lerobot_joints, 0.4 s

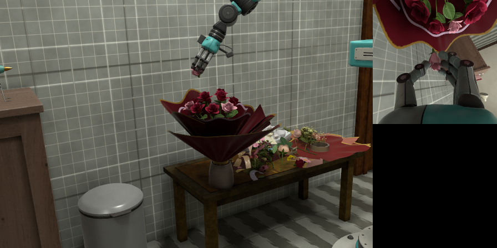R joints -43 69 62 -18 19 -93, 497 563 459, 15 54 -83, -85 51 17, 20, tips 0 -17 121, 19 14 122, 0 17 123, -19 12 123. Camera -714 1235 604, 86 -43 -25, -46 -89 -6
{"j1.pos": -42.8, "j2.pos": 68.5, "j3.pos": 62.1, "j4.pos": -17.8, "j5.pos": 18.8, "j6.pos": -93.0, "grip.pos": 18, "thumb_x.pos": 0.0, "thumb_y.pos": -17.5, "thumb_z.pos": 121.4, "index_x.pos": 19.3, "index_y.pos": 13.7, "index_z.pos": 122.1, "middle_x.pos": 0.0, "middle_y.pos": 16.9, "middle_z.pos": 123.2, "ring_x.pos": -19.3, "ring_y.pos": 12.2, "ring_z.pos": 122.6}

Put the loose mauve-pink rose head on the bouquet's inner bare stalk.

{"j1.pos": -43.2, "j2.pos": 68.7, "j3.pos": 63.3, "j4.pos": -18.3, "j5.pos": 16.6, "j6.pos": -92.7, "grip.pos": 5, "thumb_x.pos": 0.0, "thumb_y.pos": -10.5, "thumb_z.pos": 119.4, "index_x.pos": 19.3, "index_y.pos": 9.8, "index_z.pos": 121.2, "middle_x.pos": 0.0, "middle_y.pos": 10.0, "middle_z.pos": 121.1, "ring_x.pos": -19.3, "ring_y.pos": 13.2, "ring_z.pos": 122.8}
